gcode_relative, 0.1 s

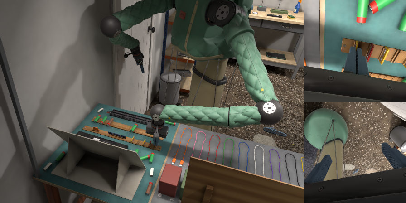R 227 -394 86, -29 0 -96, -19 -98 6, 110. L 549 337 32, 0 1 -100, 63 -78 0, 2. Base. Camera 1153 1152 1004, -47 -68 -57, -84 53 6

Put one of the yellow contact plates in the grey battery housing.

T2 G91 G1 X-2.5 Y-10.9 Z10.5 A0.0 B0.0 C0.0 S0.0
